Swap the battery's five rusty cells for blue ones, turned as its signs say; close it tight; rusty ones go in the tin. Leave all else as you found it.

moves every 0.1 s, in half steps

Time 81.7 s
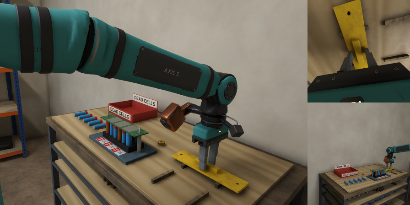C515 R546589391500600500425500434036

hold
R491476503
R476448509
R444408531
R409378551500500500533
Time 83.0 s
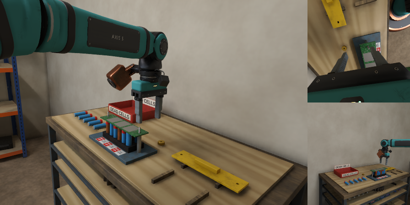C515 R499565420501600500424500435069

R363516579
R393514561
R432510538
R462504520
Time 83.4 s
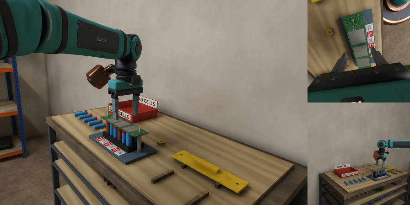C515 R481567430501600500424500435069

hold
hold
hold
hold
R500516500
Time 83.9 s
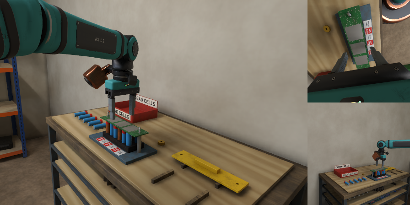C515 R479567432500600500425500434069

R500532500500502500500
R500546500
R501550498
R499538497
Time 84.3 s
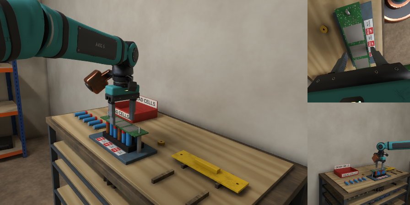C515 R479573432500600500424500435069

hold
hold
hold
hold
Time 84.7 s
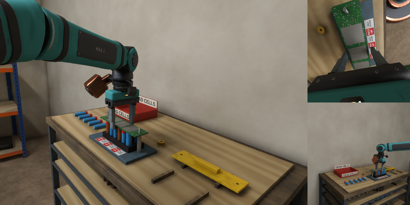C515 R479576432500600500424500435069

R501498498500500500481
hold
hold
hold
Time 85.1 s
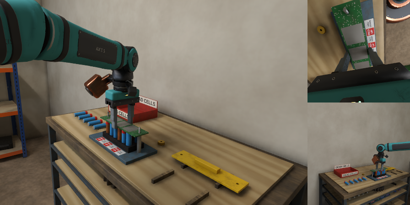C515 R479576432500600500424500435055

hold
R499498497500500500493
hold
R499498497500500500504
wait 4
R500476500
R500452500
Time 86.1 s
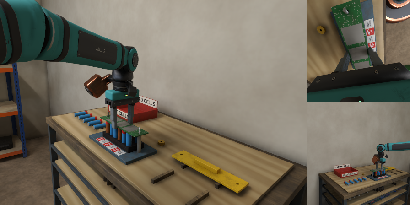C515 R479576432500600500424500435055

R501424498
R502408492
R516420474
R534444450
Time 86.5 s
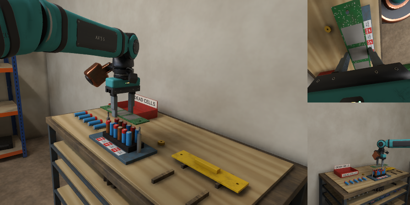C515 R480564431500600500424500435055

R560470414
R581486387
R596494364
R604498354
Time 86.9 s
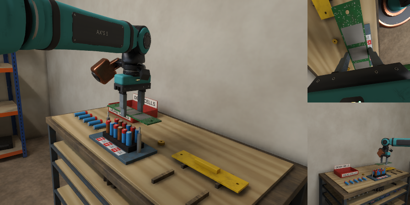C515 R490561417499600500424500435055

R607498349
R608502347
R608510347
R605528348
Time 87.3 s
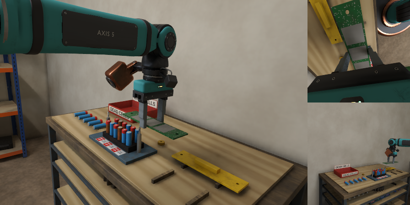C515 R507561394499600501424500435055

R599562357
R588598372
R565630405
R542642440
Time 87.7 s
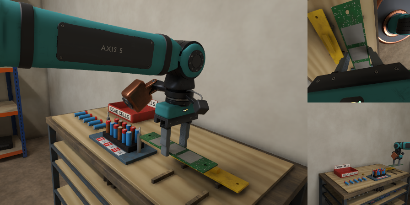C515 R520573375499600501424500435055

R521628467
R509602484
R502564492
hold
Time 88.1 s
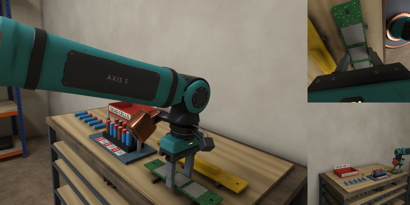C515 R523590371500600500424500435055

hold
hold
hold
hold
R498498499500500500514
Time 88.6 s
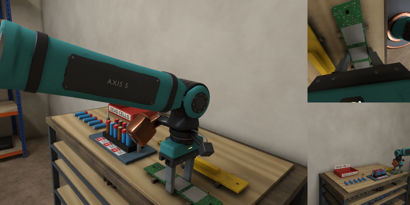C515 R523592371500600500424500435055

hold
hold
hold
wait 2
R501480498
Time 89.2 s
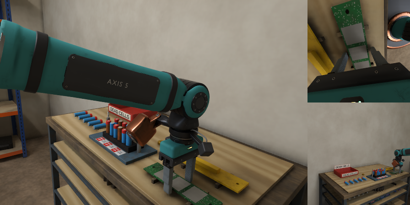C515 R523592371500600500424500435069

R497458501
R485420516497500497500
R469392534492500493500
R448380559487498488500
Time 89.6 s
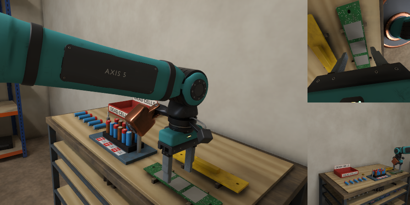C515 R522583373501600498424500435069

R434384578484498485460
R422406589481500481460
R418432596479500481460
R415458599479500481500
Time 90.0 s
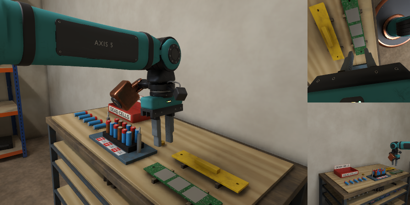C515 R511568386510599488424500435025

R414476603479500481500
R410488608477500480500
R405496613477500480500
R398506619475500480500
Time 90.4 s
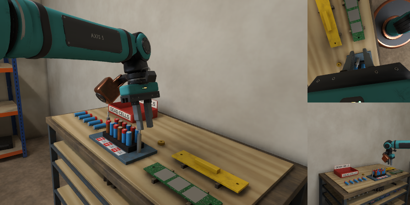C515 R498564402520595476424500435025

R396516621475500478500
R398526619475500478500
R412530601479500481500
R432528579481500486500
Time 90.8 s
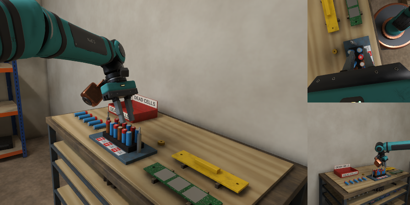C515 R483567420531588465424501435025

R456520549
R475512526493500496500
hold
hold
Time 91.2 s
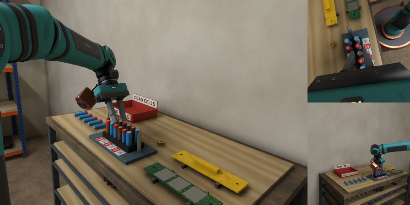C515 R478570426535585460424500435025

hold
hold
R500514500
R500530500
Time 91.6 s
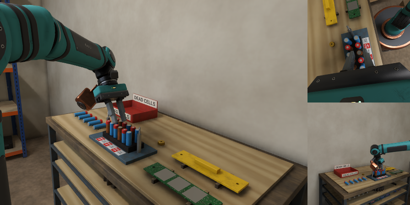C515 R478571426535585460424500435025

R501544498
R501546498
R499536497
hold
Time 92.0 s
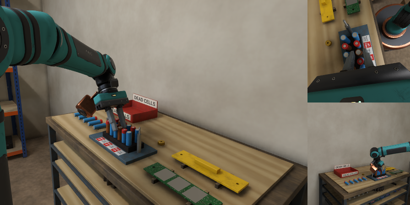C515 R478578426535585460424500435025

hold
hold
hold
R501498498500498500483
hold
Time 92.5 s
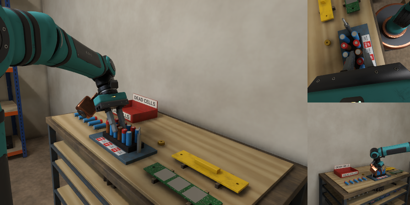C515 R478578426535585460424500435017

hold
hold
hold
hold
R501474498
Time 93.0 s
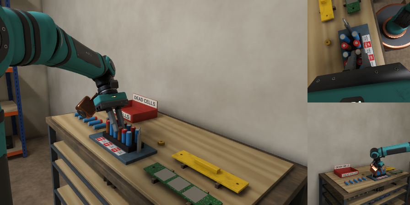C515 R478578426535585460425500434016

R501448498
R499406497
R499378497
R500376500502502501500
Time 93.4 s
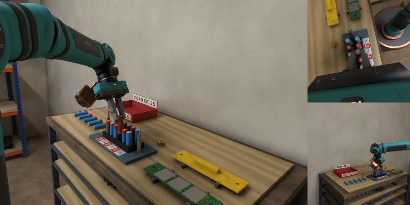C515 R478565427535585460425500434016

R500394506505506504500
R501432532515522511500
R500466563530540520500
R501488599546560527500
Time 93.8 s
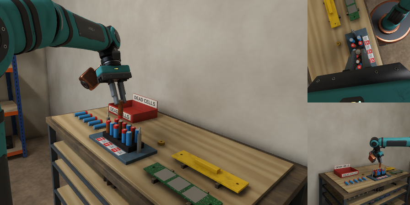C515 R478555432525590465417501444016

R503498626561574531500
R508500645573582529500
R511500654581586523500
R516498658586588512500
